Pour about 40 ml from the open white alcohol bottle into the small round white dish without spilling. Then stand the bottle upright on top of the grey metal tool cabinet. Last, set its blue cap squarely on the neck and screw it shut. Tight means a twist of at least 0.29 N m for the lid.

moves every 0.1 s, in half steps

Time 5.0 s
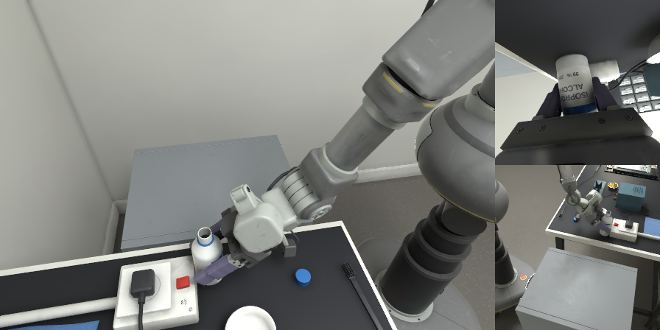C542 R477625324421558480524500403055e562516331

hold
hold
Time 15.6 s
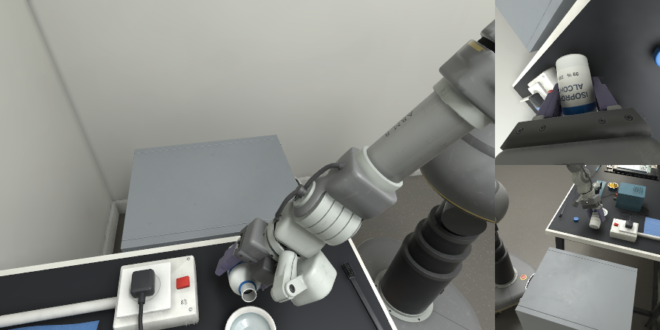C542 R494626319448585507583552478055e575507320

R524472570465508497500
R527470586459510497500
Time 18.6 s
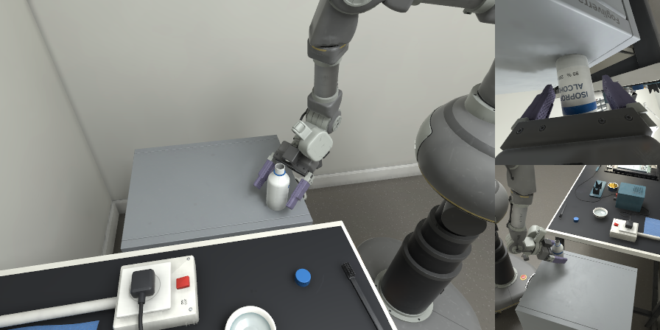C542 R514640378445557439573498432090e542524391

hold
R510490509
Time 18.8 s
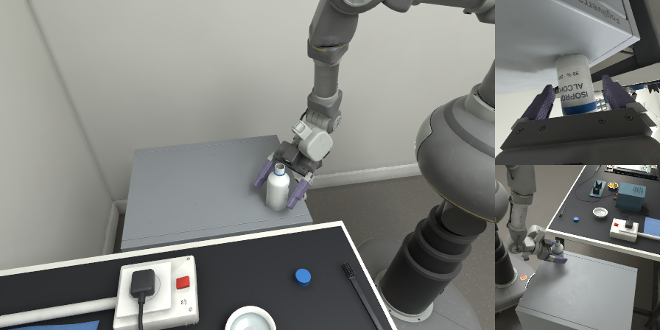C542 R514640378445557439573498432090e542524391

R520478523
R538460544
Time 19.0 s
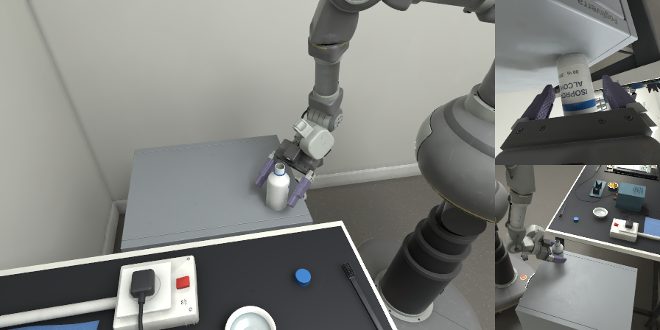C542 R516638379445557439573498432090e543523392

R550442555
R548420541505500496500
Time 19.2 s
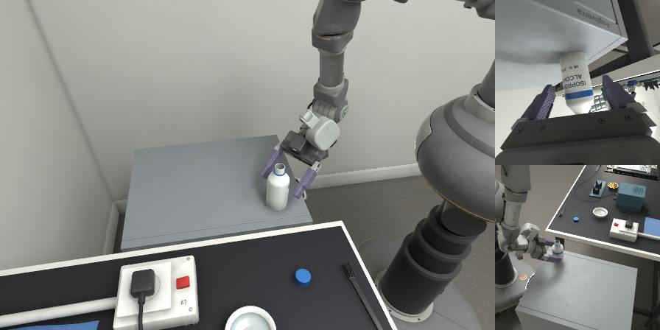C542 R520634384445557439573498432090e543519395

R539404514508500493500e526394476
R521394482513500489500
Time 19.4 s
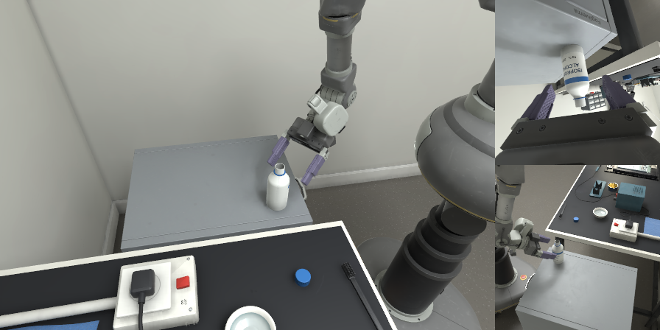C542 R524626386446560441573499432090e545511395

R511390458514500487500
R503390446516498484500
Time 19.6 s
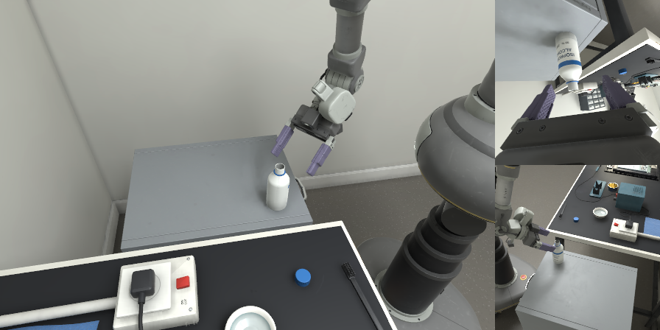C542 R525616383448564444573499432090e549499389

R501392441518498483500e584358419
R501398434520498483500e598366420
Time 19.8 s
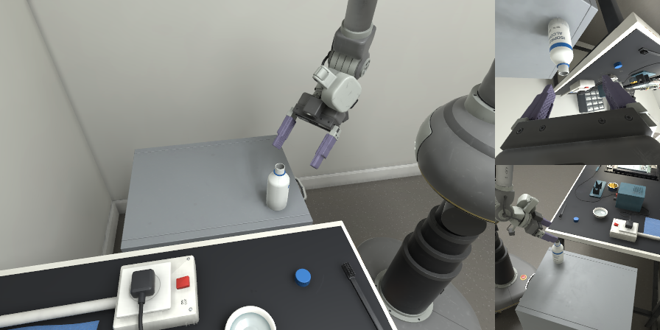C542 R525607378452570447573499432090e556486382

R500404426521500482500e610376425
R501416415525500479500e615392434
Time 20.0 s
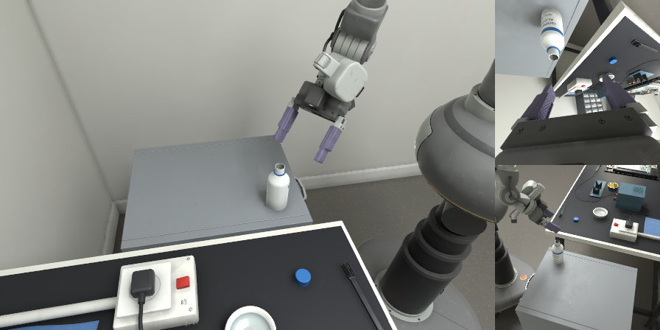C542 R525599372456575451573499432090e565475375

R502430406527498474500e608412440
R502452400531498473500e591440444
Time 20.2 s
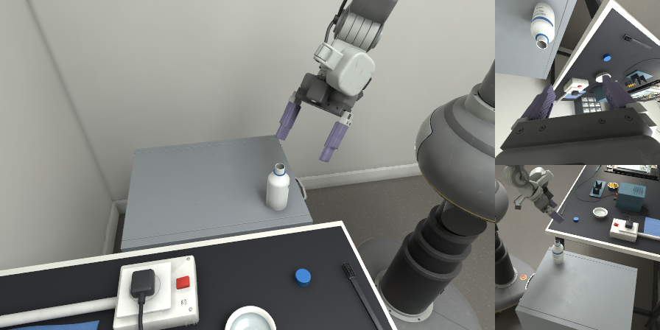C542 R525592364462582457573498432090e575467369

R501472396533498472500e568468439
R499498397533500474500e542498418
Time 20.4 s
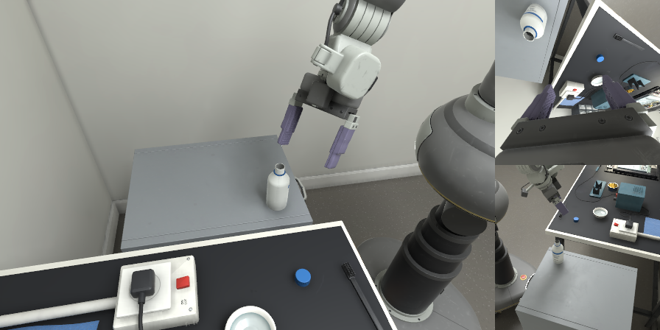C542 R525589355470589465574498433090e582463364

R499518397533500474500e525528388
R500548401531500475500
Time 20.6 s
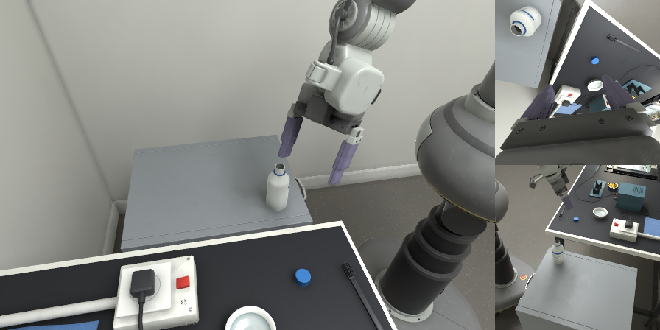C542 R525590346478594474574499433090e584464356

R501570409530500477466
R503590421526500478500
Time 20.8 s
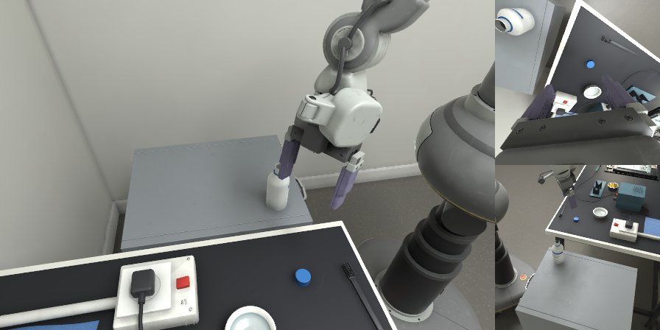C542 R525596338486597483574499433090e584471343

R502600432521500482500
R503604440520500485500
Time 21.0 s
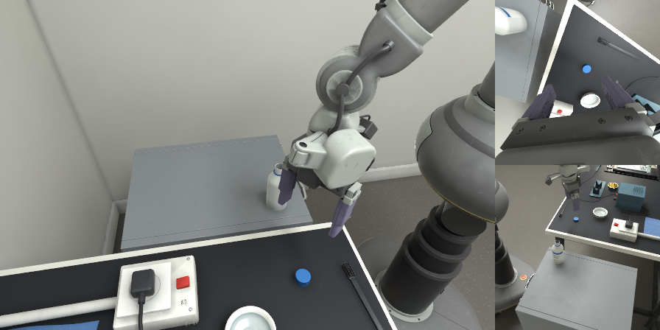C542 R525604331492599490574500433078e583480332

R502602444516500486500
R502582455513500489500
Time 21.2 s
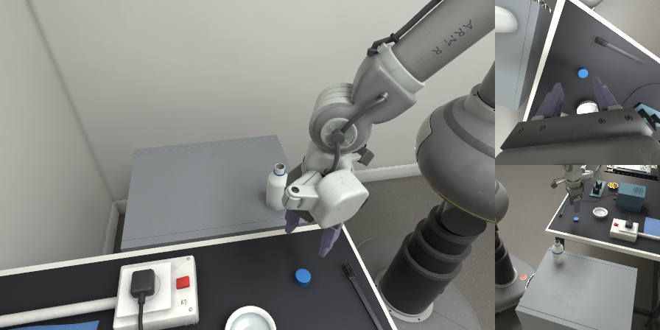C542 R525613326496600496574500433056e582490325

R502560468508500493500
R501532485505500496500
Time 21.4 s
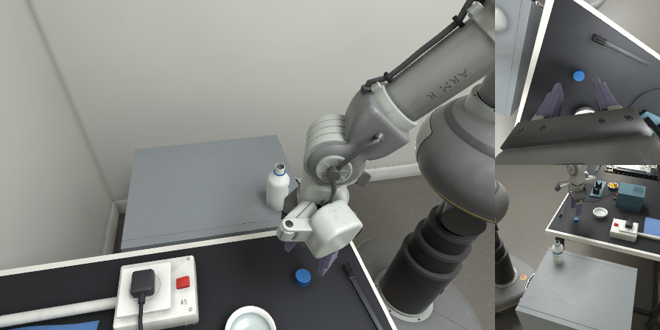C542 R525619323499600499574500433056e581497320

R502514493
hold
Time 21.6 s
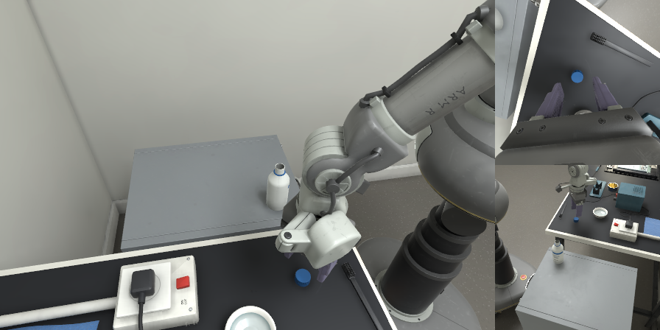C542 R525621322500600501574500433056e581499319

hold
hold
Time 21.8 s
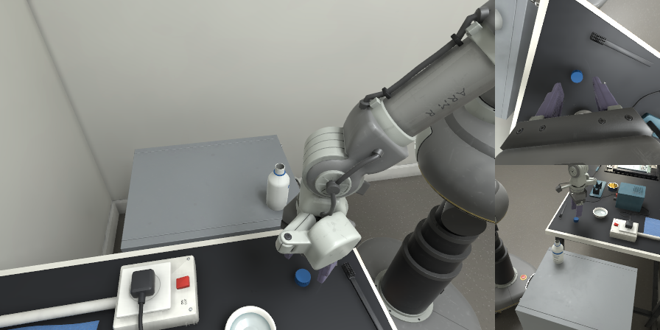C542 R525621322500600500574500433056e581499319

hold
R501516502500500500492
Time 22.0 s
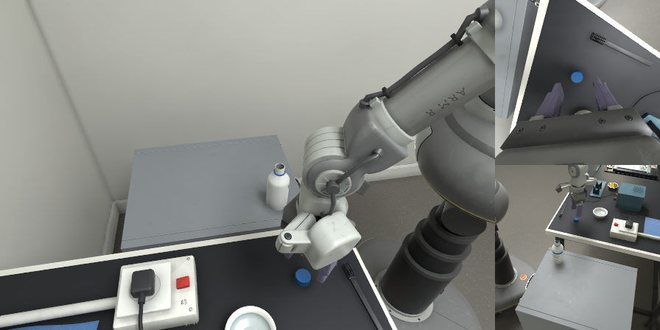C542 R525621322500600500574500433056e581499319

R501536502
R499558503
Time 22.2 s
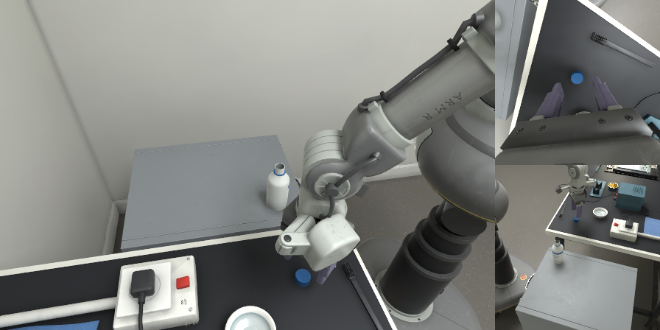C542 R525624322500600500574500433056e580501319

R498568501
R498554501
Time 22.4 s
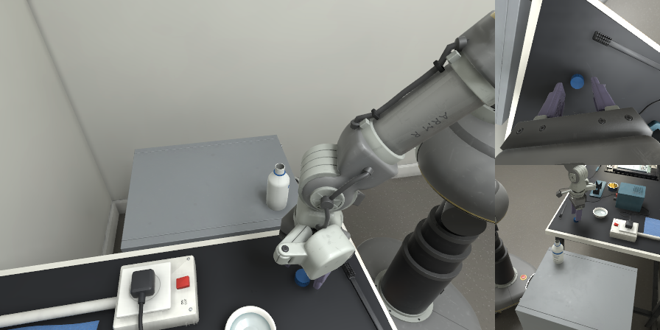C542 R525630322500600501574500433048e578505318

R500534500
R500514500
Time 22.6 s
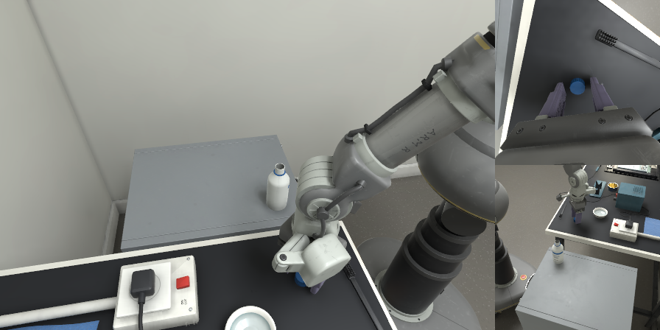C542 R525634322500600501574500433048e577508318

hold
hold
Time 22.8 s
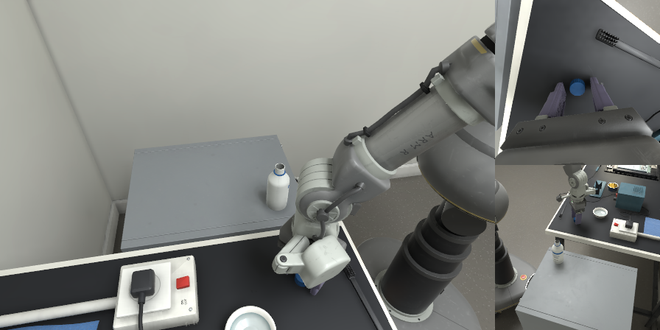C542 R525634322500600500574500433048e576509318

R501500502498500501460
R503500501498500501460
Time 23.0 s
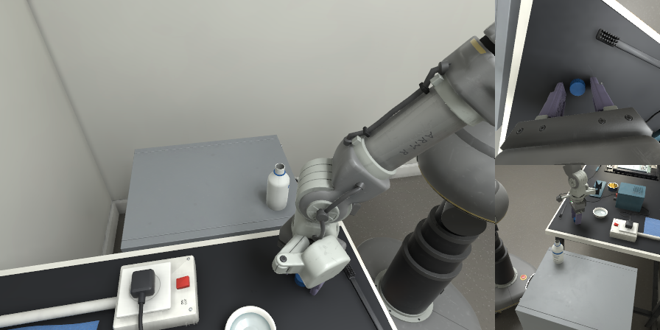C542 R525634322500600500574500433048e576508318

R500500500500500500460
hold
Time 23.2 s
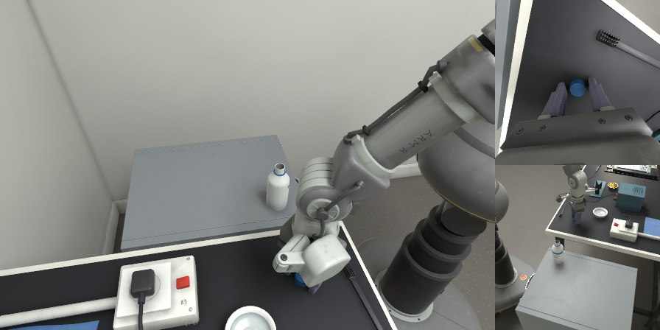C542 R525634322500600500574500433032e576508319

R500498500500500500468
hold
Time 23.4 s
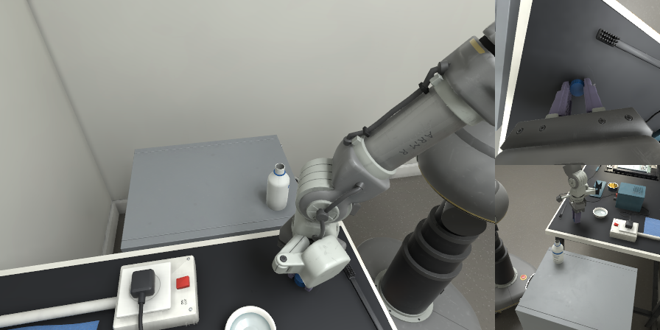C542 R525634322500600500574500433027e576508318

hold
hold
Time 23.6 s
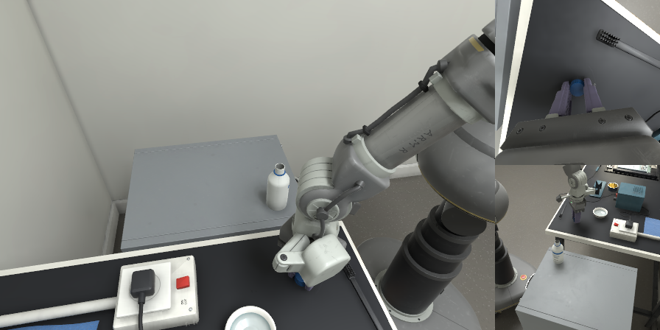C542 R525634322500600500574500433026e576508319

hold
hold
